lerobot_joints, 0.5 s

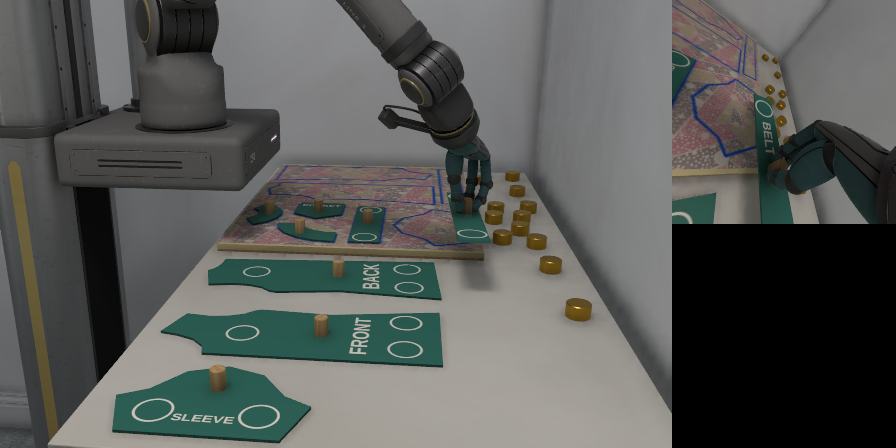R joints 51 48 31 100 26 32 -102, 494 -87 90, 0 0 -100, 64 77 0, 9, tips 13 27 104, 18 49 106, 3 49 106. Torso joints 566. Base. Camera 423 -1047 365, -11 94 -31, 99 12 0
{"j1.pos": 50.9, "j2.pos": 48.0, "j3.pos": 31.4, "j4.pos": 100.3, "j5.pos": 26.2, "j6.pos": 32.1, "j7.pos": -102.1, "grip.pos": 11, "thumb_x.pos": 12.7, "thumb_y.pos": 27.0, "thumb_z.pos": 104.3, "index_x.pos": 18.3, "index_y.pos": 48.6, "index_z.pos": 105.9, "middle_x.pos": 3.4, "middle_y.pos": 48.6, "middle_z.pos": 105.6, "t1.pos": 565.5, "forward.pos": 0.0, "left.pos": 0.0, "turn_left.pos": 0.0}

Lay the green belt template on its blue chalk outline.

{"j1.pos": 37.0, "j2.pos": 44.0, "j3.pos": 37.4, "j4.pos": 111.7, "j5.pos": 31.4, "j6.pos": 14.5, "j7.pos": -92.0, "grip.pos": 0, "thumb_x.pos": 13.5, "thumb_y.pos": 35.1, "thumb_z.pos": 102.2, "index_x.pos": 17.4, "index_y.pos": 43.2, "index_z.pos": 104.2, "middle_x.pos": 3.6, "middle_y.pos": 45.8, "middle_z.pos": 104.5, "t1.pos": 565.5, "forward.pos": -0.1, "left.pos": 0.0, "turn_left.pos": 0.0}
